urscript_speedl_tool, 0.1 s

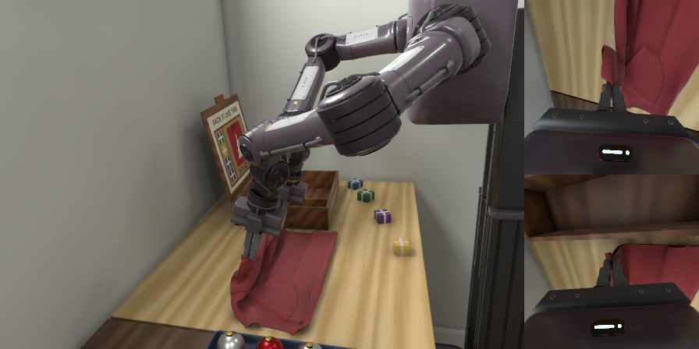R 10 540 1141, -27 96 7, 92 28 -26, 5. L -64 487 852, -28 96 7, 92 29 -25, 4. Base. Camera 604, -3 33 94, 100 8 0

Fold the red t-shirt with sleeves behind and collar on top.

speedl(in_tool([0.000, 0.040, 0.013, 0.32, 0.02, -0.01]), a=5) # right
rq_move(240) # right
speedl(in_tool([0.005, 0.111, 0.020, 0.33, 0.00, -0.02]), a=5) # left
rq_move(240) # left
set_base([0.000, 0.000, 0.00])
